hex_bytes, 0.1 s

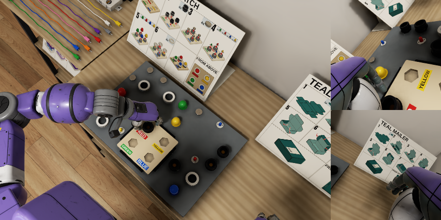R 180 719 17, 0 100 0, 77 0 63, 96, tips 15 -12 123, 21 106 124, 4 106 125, -13 107 122. L -62 921 365, 0 100 0, -97 0 -25, 31, tips 15 -15 124, 15 -79 126, 6 -43 68, -10 -41 61. Base. Camera 987, 0 91 42, 100 0 0

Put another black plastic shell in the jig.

80080080080080080000080080080080080080080080080080080080086F74E79780280381EA858008008008008008008008078188007FA811800800800
